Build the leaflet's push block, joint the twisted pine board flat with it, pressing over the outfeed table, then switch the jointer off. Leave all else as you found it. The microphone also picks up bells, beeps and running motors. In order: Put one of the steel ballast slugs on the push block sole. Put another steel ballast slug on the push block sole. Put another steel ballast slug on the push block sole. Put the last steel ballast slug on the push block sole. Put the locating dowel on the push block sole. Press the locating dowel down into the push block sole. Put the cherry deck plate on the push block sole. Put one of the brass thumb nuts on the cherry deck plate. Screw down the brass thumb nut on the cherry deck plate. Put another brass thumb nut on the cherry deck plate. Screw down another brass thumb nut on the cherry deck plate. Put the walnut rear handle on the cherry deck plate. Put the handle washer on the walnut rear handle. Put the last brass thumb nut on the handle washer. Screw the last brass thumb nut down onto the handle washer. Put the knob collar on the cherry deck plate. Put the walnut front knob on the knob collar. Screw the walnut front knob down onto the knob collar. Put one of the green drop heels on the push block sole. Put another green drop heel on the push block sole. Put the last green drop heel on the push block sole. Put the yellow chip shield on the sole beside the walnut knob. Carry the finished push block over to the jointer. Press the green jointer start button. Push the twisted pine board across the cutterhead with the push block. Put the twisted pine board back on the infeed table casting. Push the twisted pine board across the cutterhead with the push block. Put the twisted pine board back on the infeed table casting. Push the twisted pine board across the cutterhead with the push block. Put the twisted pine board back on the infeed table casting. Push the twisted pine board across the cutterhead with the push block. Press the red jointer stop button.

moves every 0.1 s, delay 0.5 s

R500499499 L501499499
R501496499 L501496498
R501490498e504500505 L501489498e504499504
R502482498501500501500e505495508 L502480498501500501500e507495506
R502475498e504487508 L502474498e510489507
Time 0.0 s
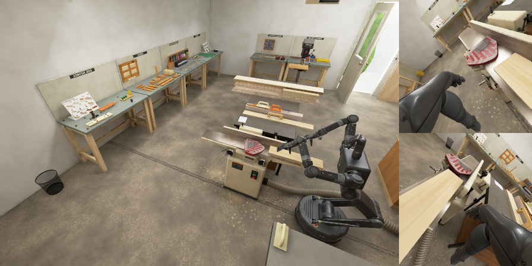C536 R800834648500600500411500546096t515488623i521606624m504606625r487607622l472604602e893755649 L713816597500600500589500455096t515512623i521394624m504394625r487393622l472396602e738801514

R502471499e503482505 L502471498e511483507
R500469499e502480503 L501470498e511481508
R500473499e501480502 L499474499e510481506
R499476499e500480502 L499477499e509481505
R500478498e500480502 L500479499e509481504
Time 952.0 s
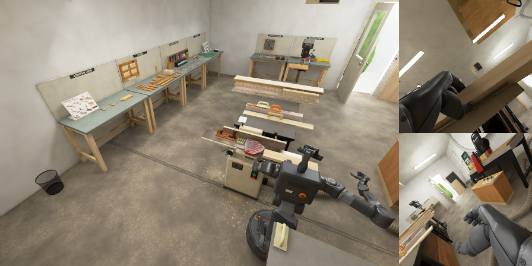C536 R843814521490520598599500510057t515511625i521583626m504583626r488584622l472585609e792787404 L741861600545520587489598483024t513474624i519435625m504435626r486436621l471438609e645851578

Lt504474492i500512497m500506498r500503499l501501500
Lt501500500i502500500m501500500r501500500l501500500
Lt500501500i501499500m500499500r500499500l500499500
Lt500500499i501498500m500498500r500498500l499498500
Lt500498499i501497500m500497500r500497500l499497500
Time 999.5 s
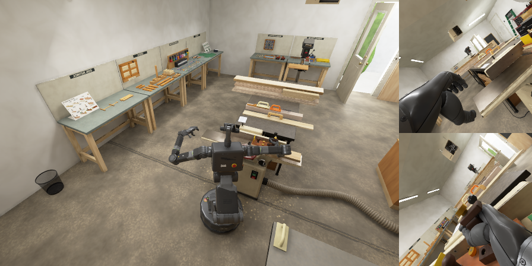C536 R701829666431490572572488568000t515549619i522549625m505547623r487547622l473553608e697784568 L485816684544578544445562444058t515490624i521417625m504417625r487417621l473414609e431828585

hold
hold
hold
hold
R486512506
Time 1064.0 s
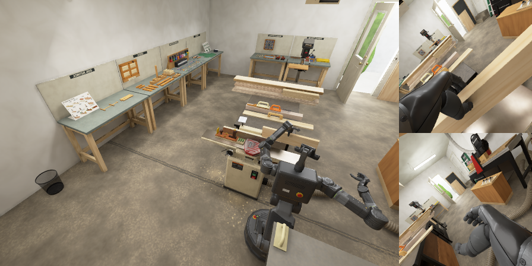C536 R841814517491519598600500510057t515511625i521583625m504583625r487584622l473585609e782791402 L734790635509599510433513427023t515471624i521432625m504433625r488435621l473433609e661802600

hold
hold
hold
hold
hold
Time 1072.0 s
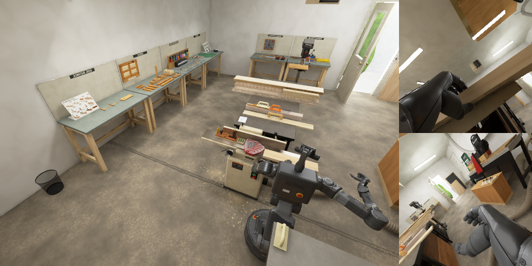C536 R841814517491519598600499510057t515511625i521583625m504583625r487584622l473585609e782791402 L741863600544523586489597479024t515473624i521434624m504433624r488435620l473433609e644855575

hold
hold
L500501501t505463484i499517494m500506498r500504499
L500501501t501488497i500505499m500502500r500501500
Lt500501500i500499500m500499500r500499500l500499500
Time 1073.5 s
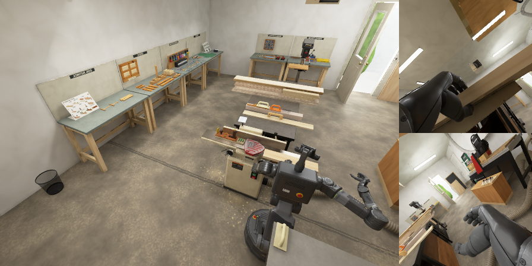C536 R841814517491519598600499510057t515511625i521583625m504583625r487584622l473585609e782791402 L741863600544523587489597479033t515478624i521430624m504429625r488430620l473429610e644855575

L496500495498500501500
L493501489
L490501481499500500500
L488498479499500500500
L487491484496501502500
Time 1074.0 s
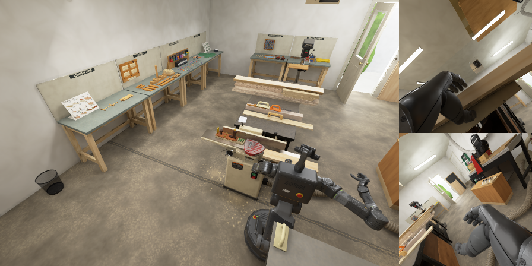C536 R841814517491519598600499510057t515511625i521583625m504583625r487584622l473585609e782791402 L741863600544523586489597479059t515490624i521416625m504417626r488416621l473415610e644855575

L487481493492501504500e485493508
L487471504487501507500e482486515
L486463512484502509500e481481519
L486459515482503509500e482478520
L487459514482503509500e488476520
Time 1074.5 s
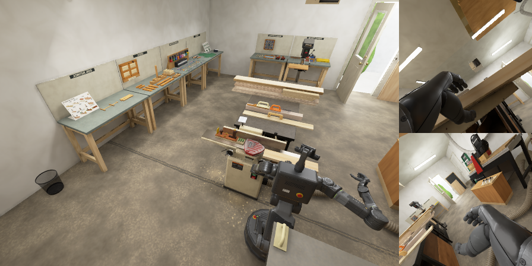C536 R841814517491519598600499510057t515511625i521583625m504583625r487584622l473585609e782791402 L737863592544527586488596476058t515490624i521417625m504417625r488416621l472415610e641857573

L488460514483502509500e493475520
L487462514483502510500e496473521
L487462515482503510500e499470522
L488463514483503509500e501469521
L490468512486502508500
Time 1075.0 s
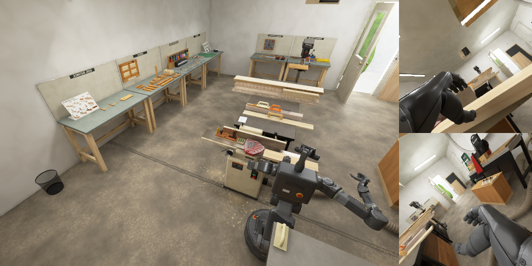C536 R841814517491519598600499510057t515511625i521583625m504583625r487584622l473585609e782791402 L730847595542553574474585454058t515490624i521417625m504417625r488416621l472415610e632850580

L492478508489502506500
L496488505
L498496502
hold
hold
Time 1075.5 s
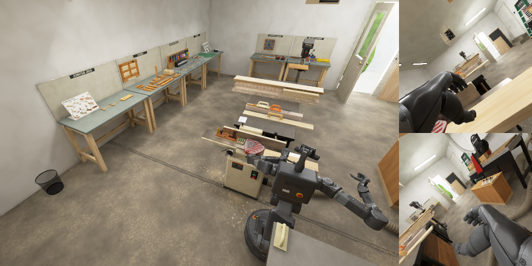C536 R841814517491519598600499510057t515511625i521583625m504583625r487584622l473585609e782791402 L724829601534578553459563434058t515490624i521417625m504417625r488416621l472415610e630835591

hold
hold
L500501502
L500502503
hold
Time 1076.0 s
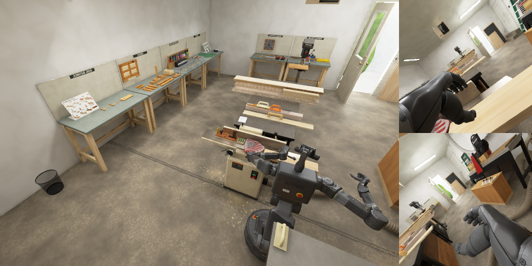C536 R841814517491519598600499510057t515511625i521583625m504583625r487584622l473585609e782791402 L723825602531583547456556430058t515490624i521417625m504417625r488416621l472415610e630830594

hold
hold
hold
hold
hold
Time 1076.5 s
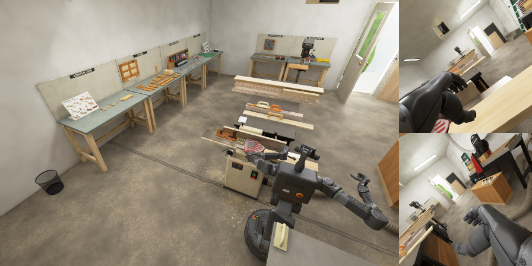C536 R841814517491519598600499510057t515511625i521583625m504583625r487584622l473585609e782791402 L723825603531583547456557431058t515490624i521417625m504417625r488416621l472415610e630830594

hold
hold
hold
hold
hold
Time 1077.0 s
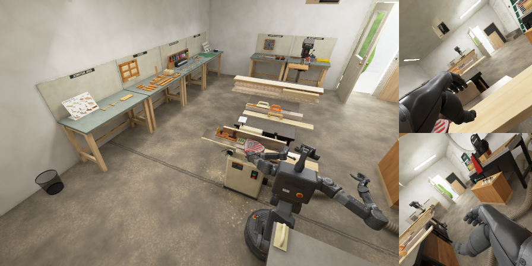C536 R841814517491519598600499510057t515511625i521583625m504583625r487584622l473585609e782791402 L723826603531583547456557430058t515490624i521417625m504417625r488416621l472415610e630830593

hold
hold
hold
hold
hold
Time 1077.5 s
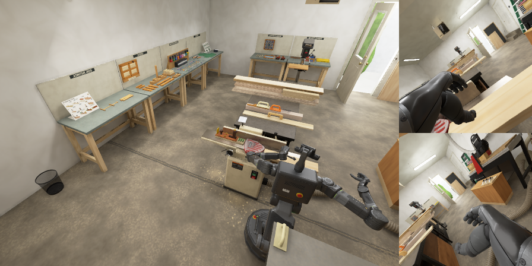C536 R841814517491519598600499510057t515511625i521583625m504583625r487584622l473585609e782791402 L723825603531582547456557430058t515490624i521417625m504417625r488416621l472415610e630830593

hold
hold
hold
hold
hold
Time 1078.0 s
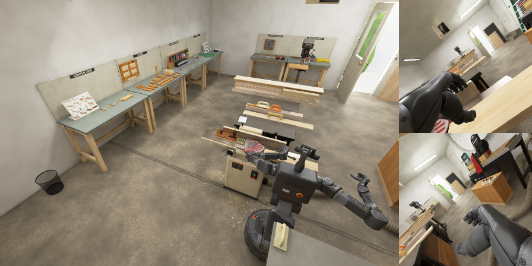C536 R841814517491519598600499510057t515511625i521583625m504583625r487584622l473585609e782791402 L723825603531582547456557430058t515490624i521417625m504417625r488416621l472415610e630830593

hold
hold
hold
hold
hold
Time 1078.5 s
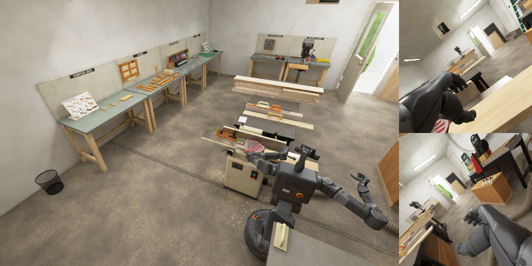C536 R841814517491519598600499510057t515511625i521583625m504583625r487584622l473585609e782791402 L723825603531582547456557430058t515490624i521417625m504417625r488416621l472415610e630830593

hold
hold
hold
hold
hold
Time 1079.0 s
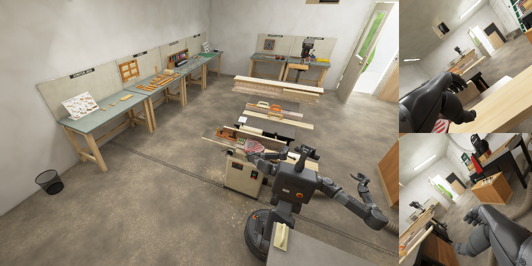C536 R841814517491519598600499510057t515511625i521583625m504583625r487584622l473585609e782791402 L723825603531582547456557430058t515490624i521417625m504417625r488416621l472415610e630830593

hold
hold
hold
hold
hold
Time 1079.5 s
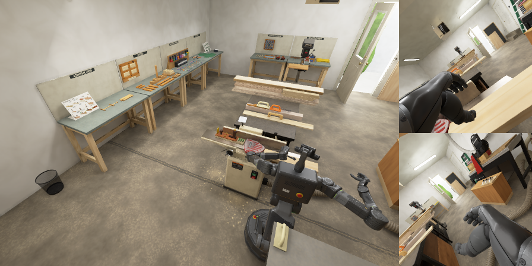C536 R841814517491519598600499510057t515511625i521583625m504583625r487584622l473585609e782791402 L723825603531582547456557430058t515490624i521417625m504417625r488416621l472415610e630830593

B501503501
B503508504
L499500502 B505516508
B508524512
B510531515
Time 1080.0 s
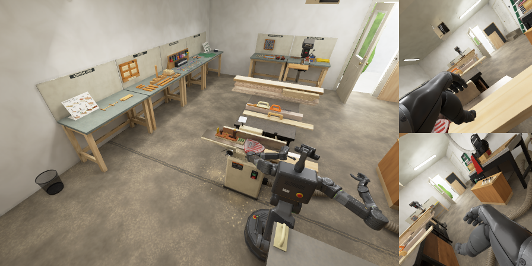C536 R841814517491519598600499510057t515511625i521583625m504583625r487584622l473585609e782791402 L723825603531582547456557430058t515490624i521417625m504417625r488416621l472415610e630830593

B512537517
B513543520
B515548523
B517553526
B518557528
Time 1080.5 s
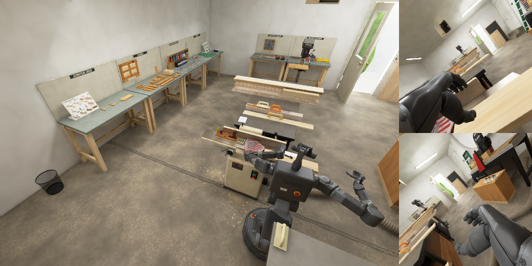C536 R834814526488519597599499512057t515511625i521583625m504583625r487584622l473585609e779790409 L714825609529582548457557429058t515490624i521417625m504417625r488416621l472415610e623830597

B519562530
B519564531
B520567532
B521568533
B521570534
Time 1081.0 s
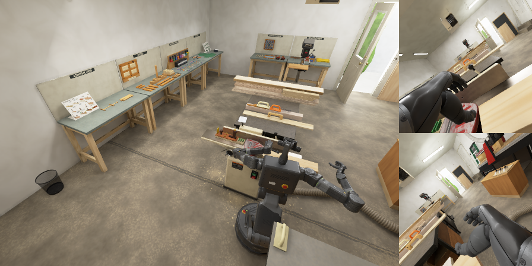C536 R810814556480519596598499521057t515511625i521583625m504583625r487584622l473585609e767790433 L684825629525582551464557426058t515490624i521417625m504417625r488416621l472415610e596830608

B521569533
B521569533
B520566532
B520565532
B519562530
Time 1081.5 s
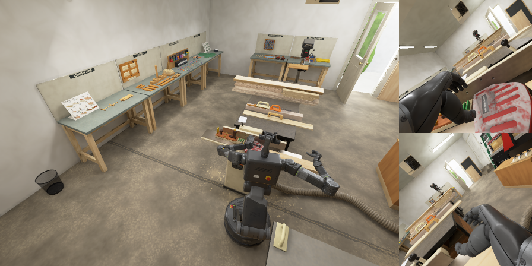C536 R773814595468519593595499532057t515511625i521583625m504583625r487584622l473585609e745791467 L639825652519582553473557422058t515490624i521417625m504417625r488416621l472415610e554830620

B518557527
B516553525
B515548523
B513542521
B512536518
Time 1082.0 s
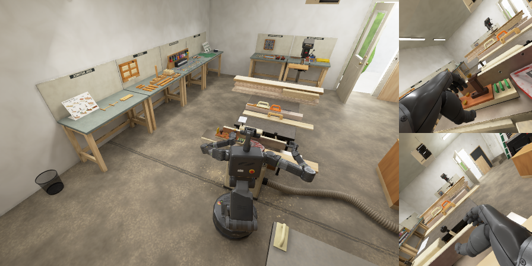C536 R731814629457519588590499544057t515511625i521583625m504583625r487584622l473585609e718791499 L590826669513583555482556419058t515490624i521417625m504417625r488416621l472415610e511830628

B510529514
B507522510
B505515507
B503508504
hold
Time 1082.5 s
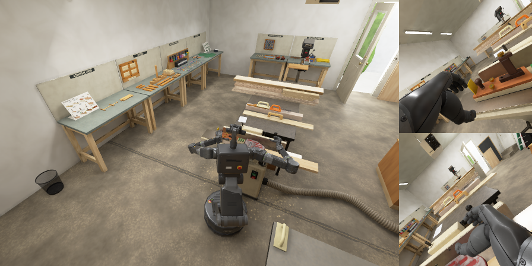C536 R697813651450519584586499551057t515511625i521583625m504583625r487584622l473585609e695791520 L554826678508583556490556418058t515490624i521417625m504417625r488416621l472415610e477830630

hold
hold
hold
hold
hold
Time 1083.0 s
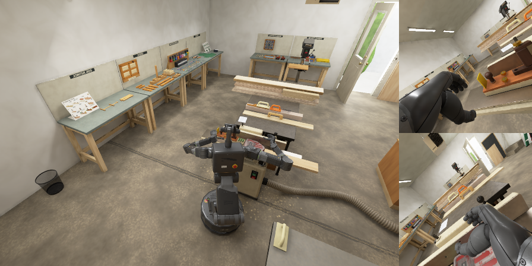C536 R685813657447519583584499554057t515511625i521583625m504583625r487584622l473585609e686791528 L541826680506583556492556418058t515490624i521417625m504417625r488416621l472415610e463830630

hold
hold
hold
hold
hold
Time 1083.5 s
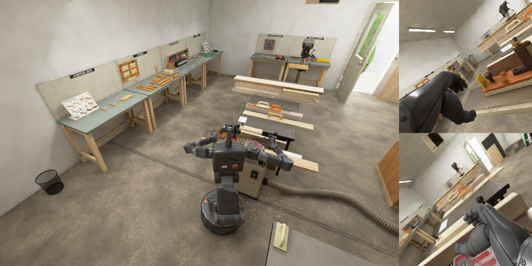C536 R686814657447519583584499554057t515511625i521583625m504583625r487584622l473585609e686791528 L542825680506582556492557418058t515490624i521417625m504417625r488416621l472415610e464830630

hold
hold
hold
hold
hold
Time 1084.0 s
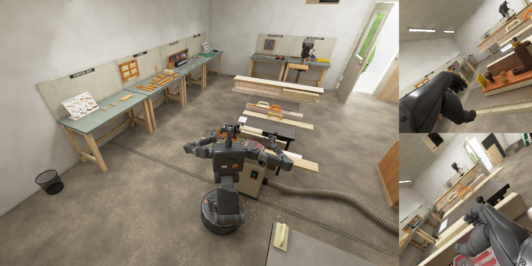C536 R686814657447519583584499554057t515511625i521583625m504583625r487584622l473585609e686791528 L542825680506582556492557418058t515490624i521417625m504417625r488416621l472415610e463830630

hold
hold
hold
hold
hold
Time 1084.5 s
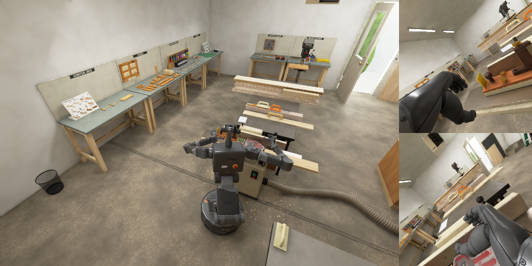C536 R686814657447519583584499554057t515511625i521583625m504583625r487584622l473585609e686791528 L542825680506582556492557418058t515490624i521417625m504417625r488416621l472415610e463830630

hold
hold
hold
hold
hold
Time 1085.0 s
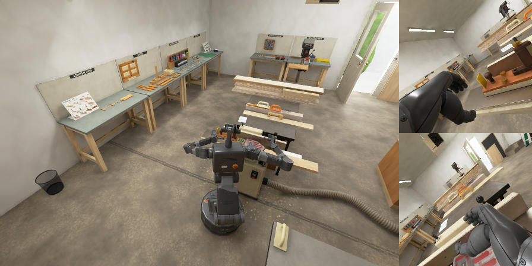C536 R686814657447519583584499554057t515511625i521583625m504583625r487584622l473585609e686791528 L542825680506582556492557418058t515490624i521417625m504417625r488416621l472415610e463830630

hold
hold
hold
hold
hold
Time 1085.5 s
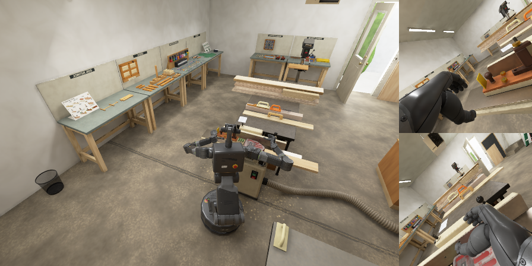C536 R686814657447519583584499554057t515511625i521583625m504583625r487584622l473585609e686791528 L542825680506582556492557418058t515490624i521417625m504417625r488416621l472415610e463830630

hold
hold
hold
hold
hold
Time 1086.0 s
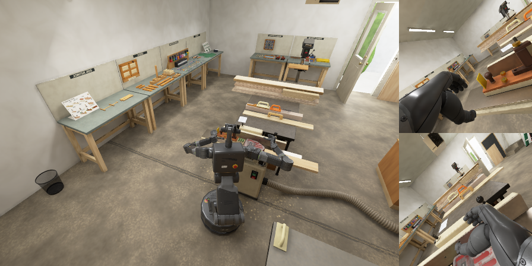C536 R686814657447519583584499554057t515511625i521583625m504583625r487584622l473585609e686791528 L542825680506582556492557418058t515490624i521417625m504417625r488416621l472415610e463830630

hold
Le504507498
Le512522493
Le520535488
Le525539485
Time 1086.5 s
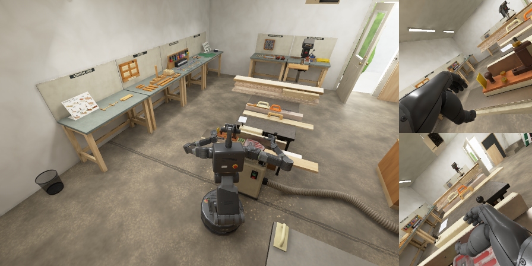C536 R686814657447519583584499554057t515511625i521583625m504583625r487584622l473585609e686791528 L542825680506582556492557418058t515490624i521417625m504417625r488416621l472415610e463830630

Le529538484
Le532537483
Le535535482
Le539532480
Le541529480
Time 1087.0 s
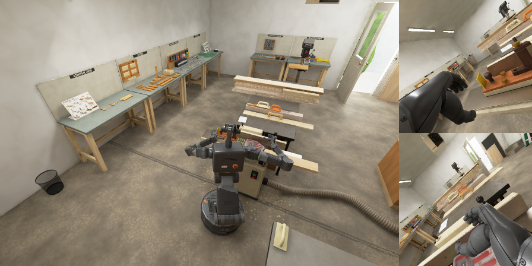C536 R686814657447519583584499554057t515511625i521583625m504583625r487584622l473585609e686791528 L542825680506583556492556418058t515490624i521417625m504417625r488416621l472415610e467838627

Le544526479
Le546523478
R495500503 L495500502501501500500e529515482
R489501506 L488501503502502499500e495505489
R478503512501499501500 L475503507504505498500e463500488
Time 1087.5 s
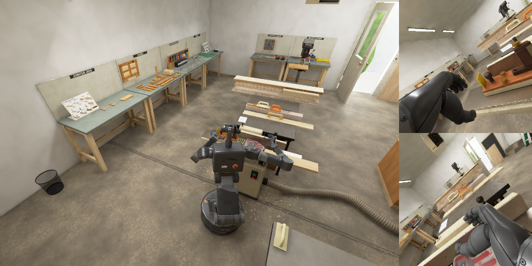C536 R686814657447519583584499554057t515511625i521583625m504583625r487584622l473585609e686791528 L542825680506583556492556418058t515490624i521417625m504417625r488416621l472415610e483856618

R466505519501498501500 L461506511505508497500e444499477
R457508524502497501500 L450508513507511496500e436497465
R453509526502497501500 L446507514508513495500e434492458
R453510527502497502500 L445507514508514495500
R452510528502497502500 L444506514508514495500
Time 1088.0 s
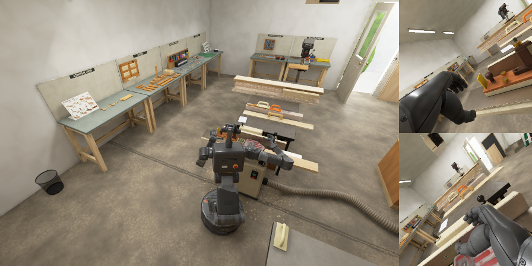C536 R684814658447519583584499554057t515511625i521583625m504583625r487584622l473585609e686789530 L540826681508582557490558419058t515490624i521417625m504417625r488416621l472415610e498865609

R451510528502497502500 L447503511507514496500
R451509527501497501500 L452496506504514498500
R452509527501497501500 L458488500501515501500
R454509526502498501500 L463481494498514504500e454439489
R455510525502498502500 L468477491496514505500e475460496
